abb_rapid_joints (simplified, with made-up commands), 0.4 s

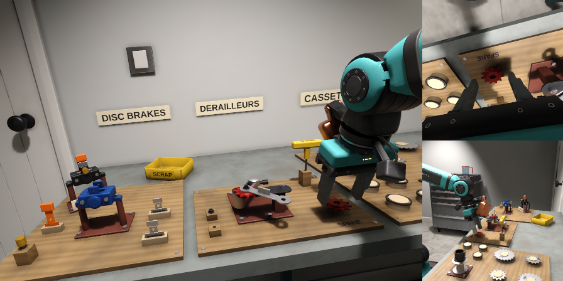R joints 13 -24 131 -1 55 2, 459 -96 871, 30 -8 -95, 26 97 0, 60. Camera 175 264 1108, 91 -33 -26, -36 -93 -8
MoveAbsJ [13.3,-23.8,130.9,-0.6,54.8,1.8], v10, fine, tool0;
g_MoveTo 60.0;

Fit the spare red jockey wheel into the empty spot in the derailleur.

MoveAbsJ [13.4,-22.9,131.8,-0.6,52.9,1.8], v40, fine, tool0;
